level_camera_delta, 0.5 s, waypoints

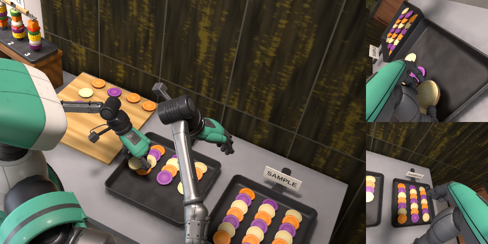R 139 882 830, 0 100 0, 85 0 53, 96, tips 15 -12 123, 21 106 124, 4 106 125, -13 107 122, -28 104 102. L -27 1222 1077, 7 99 15, -81 -3 58, 31, tips 15 -16 110, 16 -78 111, 6 -45 63, -10 -43 56, -22 -42 51. Base. Camera 1278, 7 68 73, 99 -10 0

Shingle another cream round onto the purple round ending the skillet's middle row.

R500500500500500500500 L579532451508494495485t500495499i501505499m500501500r500500500l500500500 B500500500
